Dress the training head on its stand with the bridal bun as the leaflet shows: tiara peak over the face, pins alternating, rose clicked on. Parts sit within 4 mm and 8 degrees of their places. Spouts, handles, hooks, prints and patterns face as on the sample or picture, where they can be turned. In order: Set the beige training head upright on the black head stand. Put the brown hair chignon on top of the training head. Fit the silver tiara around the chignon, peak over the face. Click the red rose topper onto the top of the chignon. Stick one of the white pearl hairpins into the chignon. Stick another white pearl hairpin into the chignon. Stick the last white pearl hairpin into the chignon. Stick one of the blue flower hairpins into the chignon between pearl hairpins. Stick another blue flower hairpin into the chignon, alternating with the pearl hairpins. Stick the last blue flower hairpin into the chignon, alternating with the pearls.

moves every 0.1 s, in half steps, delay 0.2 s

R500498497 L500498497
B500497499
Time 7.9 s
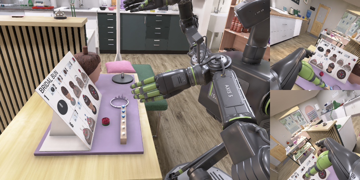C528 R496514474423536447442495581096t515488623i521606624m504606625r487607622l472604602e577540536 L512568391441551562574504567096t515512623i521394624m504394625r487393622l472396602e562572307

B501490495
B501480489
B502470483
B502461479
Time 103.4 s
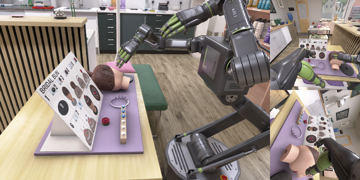C528 R484590500451587506468488406088t515495624i524598626m507598626r490540566l478539560e543581582 L540536449467580550590511543096t515512623i521394624m504394625r487393622l472396602e581544374

R476494502501486479500
R481496505501486479500
R485496510499486477500
R492492512498488476500
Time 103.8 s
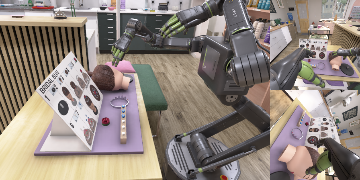C528 R477588499466594503475494403088t515495624i524598626m507598626r490540566l478539560e539576574 L540536449467580550590511543096t515512623i521394624m504394625r487393622l472396602e581544374

R499490514500488474500
R503488516500490474500
R505486516500492474500
R508488516499494477500
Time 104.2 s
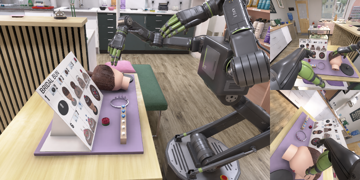C528 R476587501484599500484498401088t515495624i524598626m507598626r490540566l478539560e536573567 L540536449467580550590511543096t515512623i521394624m504394625r487393622l472396602e581544374

R509488514500496482500
R506492511500498487500
R505492506499498493500
hold
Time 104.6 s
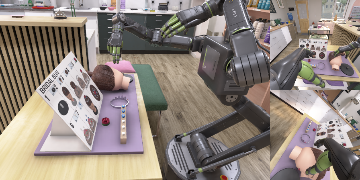C528 R477585505501600499489499401088t515495624i524598626m507598626r490540566l478539560e535568561 L540536449467580550590511543096t515512623i521394624m504394625r487393622l472396602e581544374

hold
hold
B503500500
B513500500
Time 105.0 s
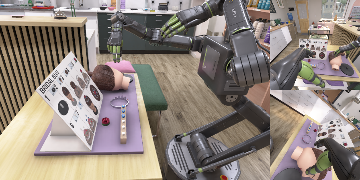C528 R478584505504600499490499401088t515495624i524598626m507598626r490540566l478539560e535567560 L540536449467580550590511543096t515512623i521394624m504394625r487393622l472396602e581544374

B526500500
B539500500
R490506500500500497500 B548500500
R493504501 B552500501
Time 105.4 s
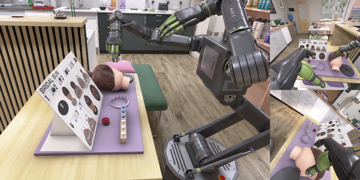C528 R474583505503600499490499401088t515495624i524598626m507598626r490540566l478539560e530567560 L536536449466580550590511543096t515512623i521394624m504394625r487393622l472396602e576544373

B552500501
B547500500
B539500500
B527500500
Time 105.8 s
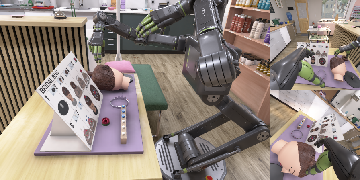C528 R450585503505600499490500401088t515495624i524598626m507598626r490540566l478539560e508567558 L512537447467580550590510543096t515512623i521394624m504394625r487393622l472396602e555544372

B514500500
hold
hold
hold
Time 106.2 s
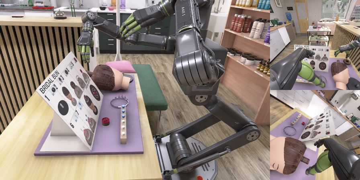C528 R437585502505600499490500401088t515495624i524598626m507598626r490540566l478539560e495567557 L499537446467580550590510543096t515512623i521394624m504394625r487393622l472396602e542544371

hold
hold
hold
hold
